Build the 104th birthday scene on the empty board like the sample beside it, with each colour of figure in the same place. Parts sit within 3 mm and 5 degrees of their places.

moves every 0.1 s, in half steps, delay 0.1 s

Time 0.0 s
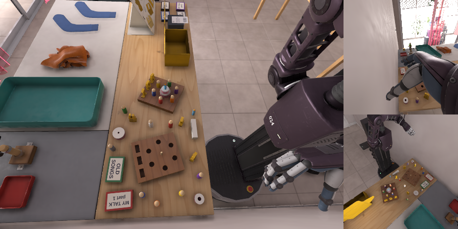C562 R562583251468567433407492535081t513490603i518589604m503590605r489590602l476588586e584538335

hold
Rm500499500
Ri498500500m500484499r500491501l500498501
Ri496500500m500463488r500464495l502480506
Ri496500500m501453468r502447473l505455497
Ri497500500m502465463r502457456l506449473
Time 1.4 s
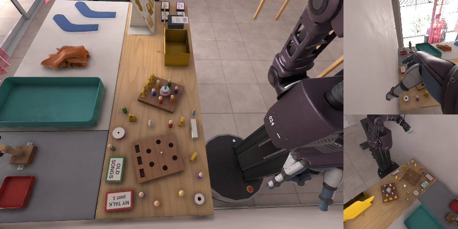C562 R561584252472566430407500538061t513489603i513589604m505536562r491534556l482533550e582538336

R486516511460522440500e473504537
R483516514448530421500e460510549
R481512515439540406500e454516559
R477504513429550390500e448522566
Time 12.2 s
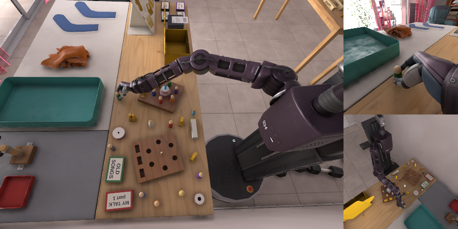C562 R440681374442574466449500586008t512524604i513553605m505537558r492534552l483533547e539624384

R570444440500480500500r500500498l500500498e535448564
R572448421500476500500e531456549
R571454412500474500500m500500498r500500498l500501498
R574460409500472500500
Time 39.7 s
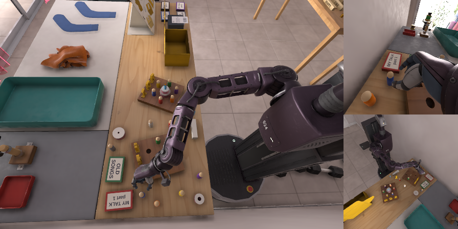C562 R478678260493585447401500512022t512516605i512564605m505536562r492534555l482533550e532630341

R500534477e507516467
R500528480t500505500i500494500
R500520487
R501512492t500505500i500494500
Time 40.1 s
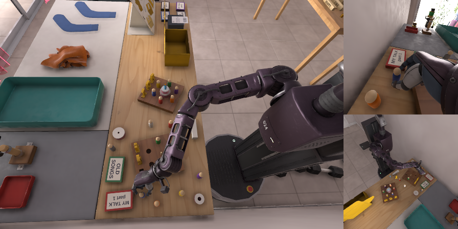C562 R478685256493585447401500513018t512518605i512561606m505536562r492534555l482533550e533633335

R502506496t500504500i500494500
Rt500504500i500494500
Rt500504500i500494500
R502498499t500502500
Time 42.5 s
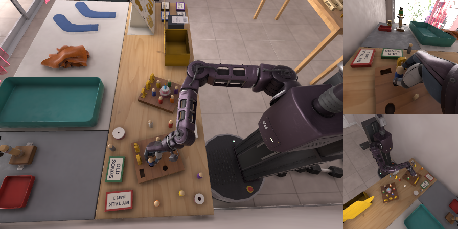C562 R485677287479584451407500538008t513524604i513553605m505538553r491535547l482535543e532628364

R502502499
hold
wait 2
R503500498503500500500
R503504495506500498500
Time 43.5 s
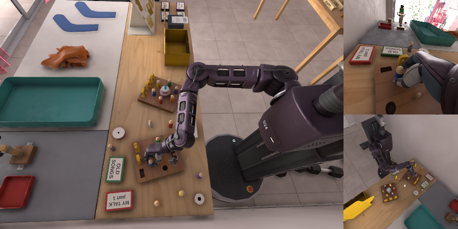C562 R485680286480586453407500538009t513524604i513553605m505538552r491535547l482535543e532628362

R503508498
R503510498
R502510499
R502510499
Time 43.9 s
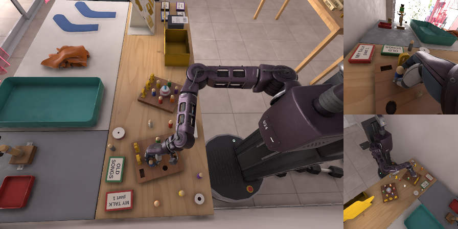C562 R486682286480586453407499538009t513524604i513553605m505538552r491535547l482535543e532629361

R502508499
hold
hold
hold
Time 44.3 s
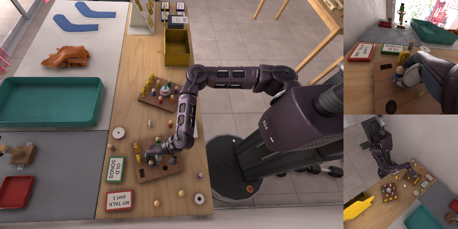C562 R486683286480586453407499538009t513524604i513553606m505538552r491535547l482535543e532630361

R502500499t501507498i501492498r500501500
Rt500501500i500499500r500501500
Rt500498500i500502500r500499500
Rt500496500i500504500r500499500
Rt500493500i500508500m500500502r500500501l500500501
R502494499m500499505r500500503l500499503
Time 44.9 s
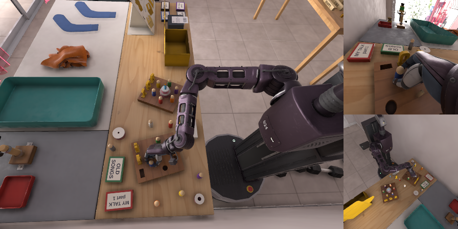C562 R485683286480586453407499538014t513521604i513556606m505538552r491535547l482535543e532630361

R503474498t500498500m500498506r500501504l500498505
R504452489500496500500t500498500i500503499m500499506r500499505l500499503
R513454455500484500500m500500505r500500503e494470479
R520468418498470501500i500501500r500500502l501500501e492476458
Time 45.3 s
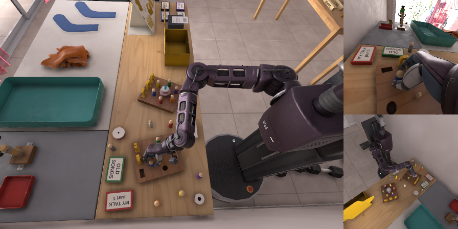C562 R486677283482586452406500534021t513516604i513563605m505536560r492534552l481533547e532627360

R525486392498462501500r500500502
R525496389497460500500m500500501l500500501
R523500409497466500500l500500501
R517500431497474500500r500500501l500500501
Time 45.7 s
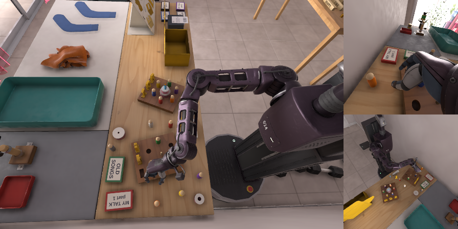C562 R491675264494585448401500511022t513515604i513563606m505536562r492534554l482533548e531626351

R511498456498484501500l500500501e502500473
R508500471498490501500l500500501e501494482
R505500483498494501500r500499501e500498487
R504500489l501500501
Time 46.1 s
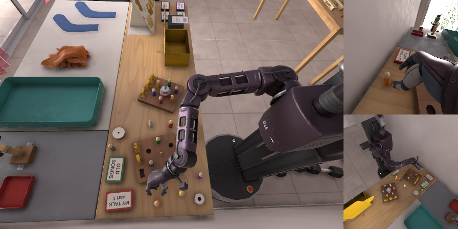C562 R493675255500585447400500500022t513515604i513563606m505536562r492534555l482533549e531626344

R503498495500498500500
hold
hold
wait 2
R501510492
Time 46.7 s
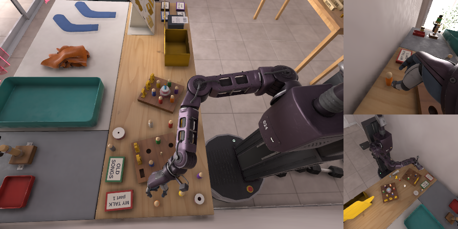C562 R493675255500585447400500499022t513515604i513563606m505536562r492533556l482533550e531626343

R500524484
R501534479
R500536477
R501532479
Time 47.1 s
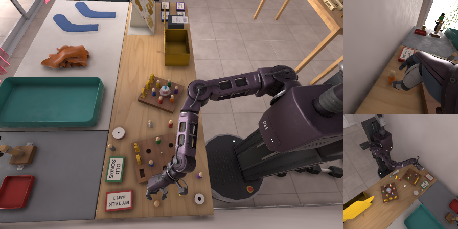C562 R493681251500585447400500499022t513515604i513563606m505536562r492533556l482533550e532631339

R502530480t500505500i500494500
R502520486
R503514490t500505500i500494500
Rt500504500i500494500
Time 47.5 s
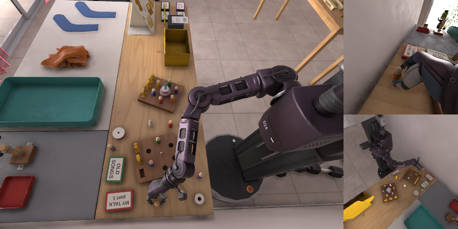C562 R493686248500585447400500499014t513520604i513557606m505536562r492533556l482533550e534634336

Rt500504500i500494500
Rt500504500i500494500
Rt500501500i500497499
Rt500505499i501493498r500500499
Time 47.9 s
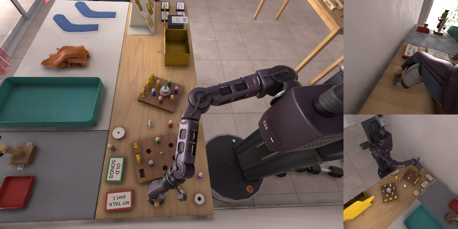C562 R493686248500585447400500499010t513522605i513553606m505536562r492533556l482533550e534634335

Rt501511497i502489496m500500497r500500497l500500498
Rt501515496i502487496
Rt501514496
Rt501514496i502486495m500500497r500500498l501500498
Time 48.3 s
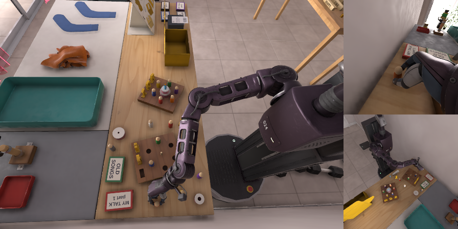C562 R493686248500585447400500499009t513523604i513552605m505537560r492533553l482533548e534634335

R502488506r500500498
R502468519m500500497r500500498l501500498e490472520
R510454543500502500500
R524454570500506500500m500500497r500500498l500500498
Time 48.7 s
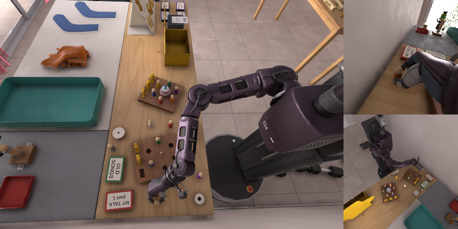C562 R493681252500585447400500500009t513523604i513552605m506537556r492533551l483533546e532630340

R537460590500508500500
R546468601500508500500e499478600
R550474606500508500500m500501498r500501498l500501499e507478606
R551476605500510500500e514482599
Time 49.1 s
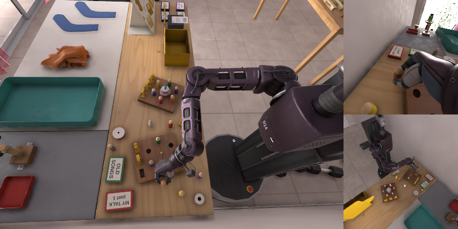C562 R501674271496585447400499505009t513523604i513552605m506537554r492533549l482534544e532626360

R551480605502510499500e521488598
R548482600502508499500e527490596
R540498583502508499500e526498579
R527522550r500501499l500501499e518512542
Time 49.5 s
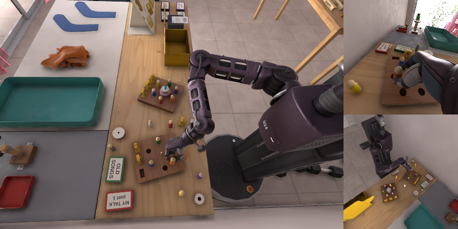C562 R509671289493585447401499511009t513523604i513552605m506538553r492534548l482534544e535624375

R513536520e509522518
R504532502500500500500e504522505
R502522499e501512502
R502512499r499501500e500504500
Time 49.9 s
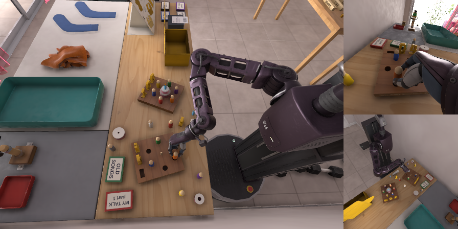C562 R511677294493585447401499513009t513523604i513552605m506538553r492535547l482535543e537628380

R502506499e500502500
Re501506502
hold
hold
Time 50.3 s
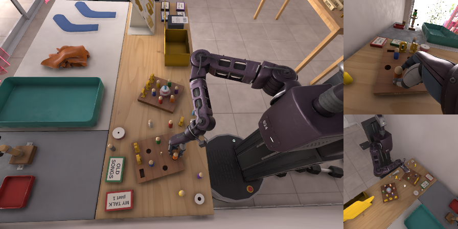C562 R511678294493585447401499513009t513523604i513552605m506538553r491536547l482535543e538628380

hold
R502500499
R502504499
R500508497
R500512497500500503500
R502512499
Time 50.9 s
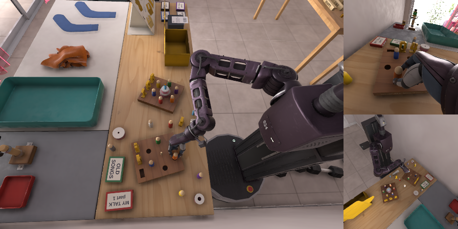C562 R511679294492585447401499513009t513523604i513552605m506538553r491536547l482535543e538629380

R502510499
R502510499
R502510499
R502510499
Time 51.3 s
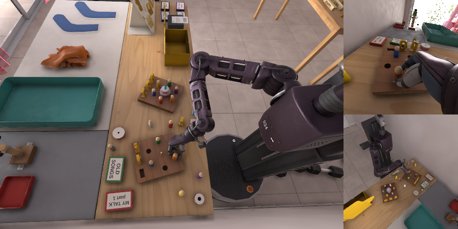C562 R511682294492585447401498513009t513523604i513552605m506538553r491536547l482535543e538631380

R502510499
hold
hold
Rt501513496i502488496
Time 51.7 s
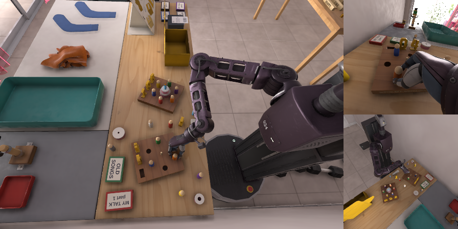C562 R511683294492584447401498513009t513523604i513552605m506538553r491536547l482535543e538632380

R502502499t501506499i501494499
Rt500499500i500501500
R502500499t500497500i500502500
Rt500495500i500504500
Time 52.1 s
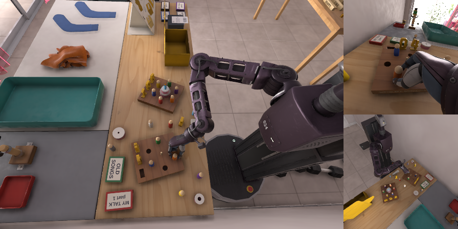C562 R511683294491584447401498513010t513522604i513553606m506538553r491536547l482535543e538633380

R500494497t500493500i500508500m500500502r500499502l500499501
R502474496t500497500m500500505r500499503l500500503e496476501
R503452488500498500500t500498500l500499503
R510454454502488499500t500499500i500503500m500500505r500499505l501498503
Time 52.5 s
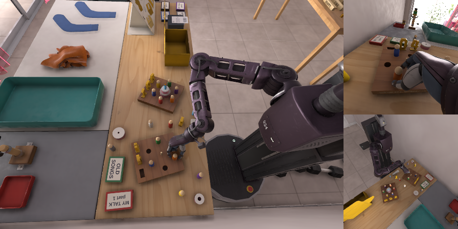C562 R511682294492584447401498513020t513516604i513560606m506538555r491535549l482535544e538631380

R516470419506480498500m500500504l501498504
R520486393507474499500m500499504r500500504e471482411
R522494389507474499500r500500502l500500502e476488404
R519498407504478499500l500500501e484490421
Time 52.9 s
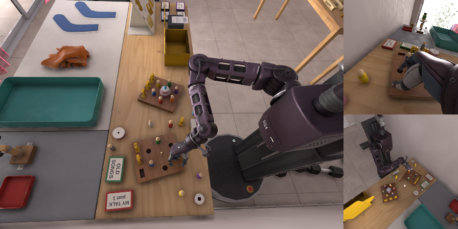C562 R514675277500586449400499499022t513516604i513563606m506537561r491534554l482533549e532625364

R514500431502484499500r500500501l500500501
R510500457502488499500
R506498472
R505498483501496502500
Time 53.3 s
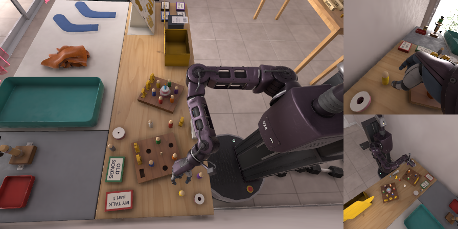C562 R517675265506587452401500488022t513516604i513563606m506537562r491534555l482533550e531625355

R504500489
hold
hold
R502500499
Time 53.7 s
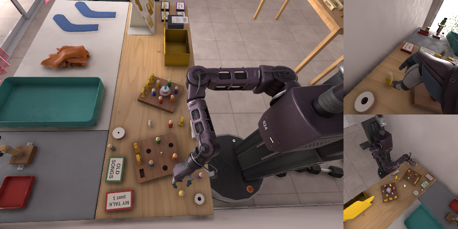C562 R517675263506588452401499487022t513516604i513563606m506537562r491534556l482533550e531625354

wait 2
R503518488500498500500
R503538478499498498500
R503548472
R505546474t500505500i500494500e503526472
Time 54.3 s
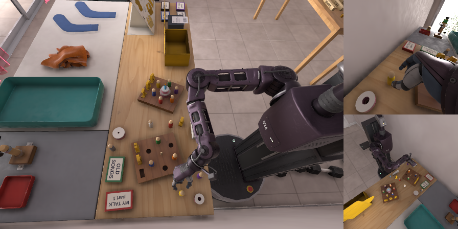C562 R517680260507587452401500486022t513516604i513563606m506537562r491534556l482533550e531630350

R505532481e503514478
R504518489t500505500i500493500e502508486
Rt500504500i500493500e502510496
R502502499t500504500i500493500
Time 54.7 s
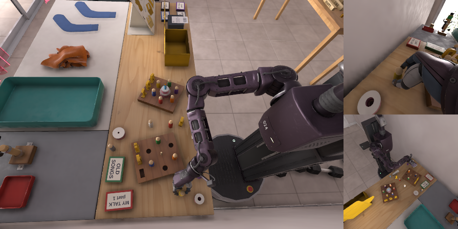C562 R518686257507587452401500486013t513521604i513557606m506537562r491534556l482533550e532632347

Rt500504500i501493500
Rt500502500i501495499
Rt500507498i501491497m500500499r500500499l500500499
Rt501513496i502487495m500500497r500500497l501500498
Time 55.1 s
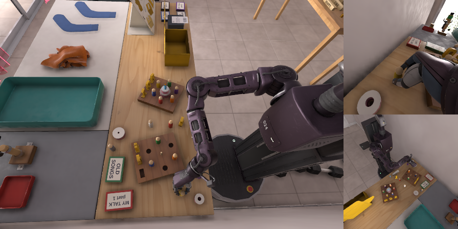C562 R518686257507587452401500486010t513521605i513552606m506537562r491534556l482533550e532633347

Rt501515496i502487495
Rt501516496i502486495m500500497l501500498
Rm500500497r500500498l501500498
R502488506r500500498
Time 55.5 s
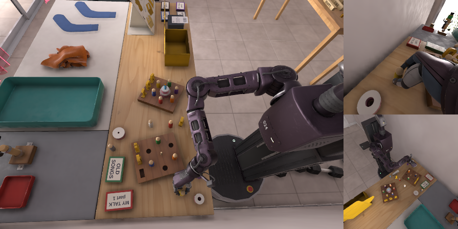C562 R518686257507587452401500486009t513522604i513551605m506537558r492534553l483533548e532633347

R500468516t501514496m500500497r500500498l500500498
R490448536500502500500
R476436554500506500500m500500498r500500498l500500498e496448554
R459442570500512500500
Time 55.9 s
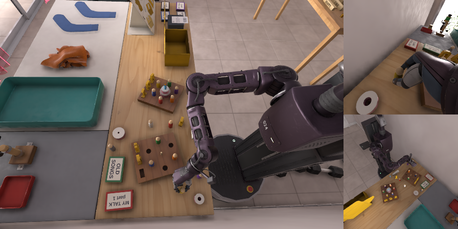C562 R517679262507587452401500487009t513523605i513551606m506537555r492534551l482533546e531626354

R442458578500518500500m500501498r500501498l500501498
R430476583500524500500
R424486582500526500500e512488557
R424490582501526502500e511484550
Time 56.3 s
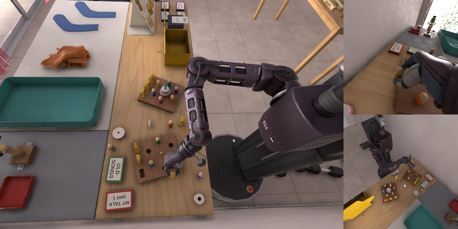C562 R506672276501587451400500498009t513523605i513551606m506538553r492534549l482534544e532622365

R423492583501526502500t502515496r500501499l500501499e513486546
R424496582500526500500
R425496576500524500500
R441512561501520502500
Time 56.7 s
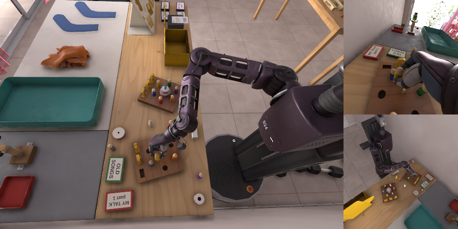C562 R488670295491587451402500518009t513523605i513551606m506538553r492535548l482535543e535620376

R467528536501512502500
R490536513
R498530501
R503520498
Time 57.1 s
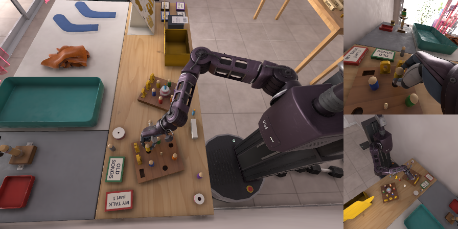C562 R481675302487587453403500525009t513523605i513551606m506538553r492535548l482535543e536623378

R503510498
R503504498
R502502499
Re499492498
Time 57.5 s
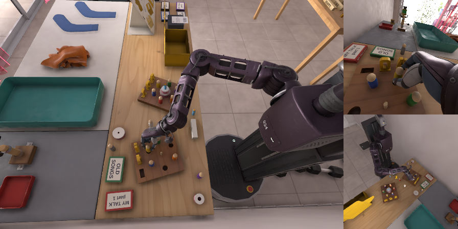C562 R481678301487587453403500525009t513523605i513551606m506538553r492535548l482535543e536625377

hold
hold
hold
R500502497
R499506496502500499500
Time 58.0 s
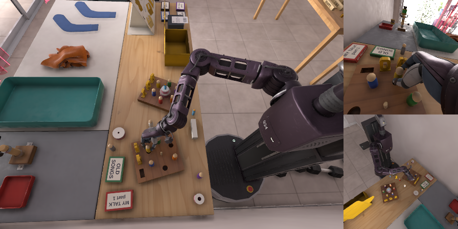C562 R481678301487587453403500525009t513523605i513551606m506538553r492535548l482535543e536624377

R501506494
R502506496
R502506499
R502508499
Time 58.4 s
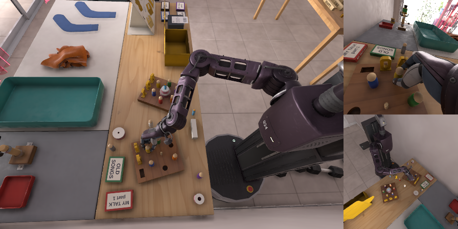C562 R481679301488588453403500525009t513523605i513551606m506538553r492535548l482535543e536625376

R502510499
R503512498
R502510499
R502508499
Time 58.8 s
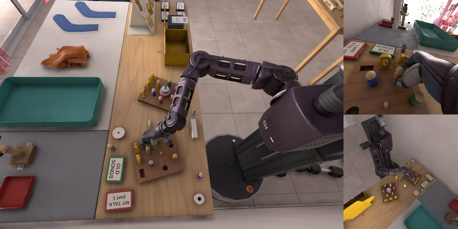C562 R481681301488588453403500525009t513523605i513551606m506538553r492535548l482535543e536627376

R502506499
hold
hold
hold
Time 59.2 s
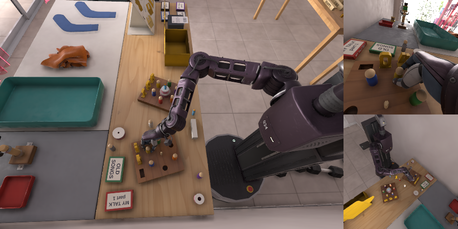C562 R481683301488588453403500525009t513523605i513551606m506538553r492535548l482535543e536628376

Rt500508498i501493498
R502500499t500501500i500499500
Rt500498500i500502500
Rt500496500i500504500
Rt500493499i500509499m500500502r500500501l500500501
R503494500t500494500m500501503r500500503l500499504
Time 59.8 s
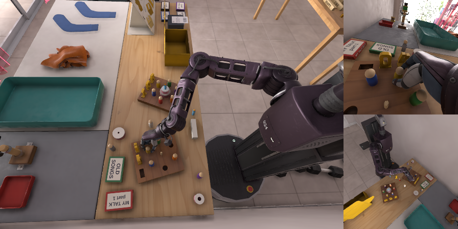C562 R481683301488587453403500525013t513520605i513554606m506538553r492535548l482535543e536628376

R507482515t500499500i500505500m500498506r500499503
R507470532504496499500t500497500i500506500m499499507r500499505
R494472538515484496500t500485500i500516500r500499504l501498503
R479480532528470496500t500481500i500520500r500499504l501499503
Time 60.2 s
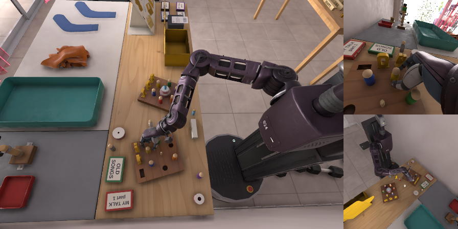C562 R482679305489588455403500523023t513515604i513564605m505536560r492534552l482534547e537624380

R465492520535460496500i500515500m500500501r500500502
R461498512539458498500
R461502508540458502500r500500501l500500501e486470460
R462502507541456504500e487474454
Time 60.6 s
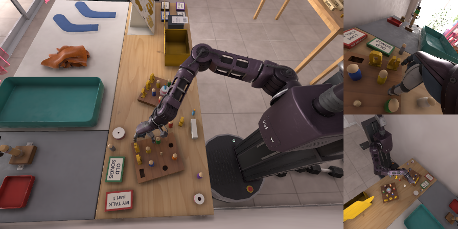C562 R476678310500596472400500500050t513497605i513582605m505537562r492534555l482533549e536619377

R463504508539456508500
R463506508539456510500
R465504510538456513500
R466506509538456516500
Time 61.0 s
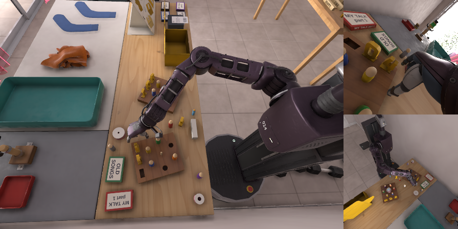C562 R467680313499600502406500467050t513497604i513582605m505537562r492534556l482532550e533616367

R466506509535456519500
R467506510534456521500
R467508510533456523500e498504484
R469508512530458525500
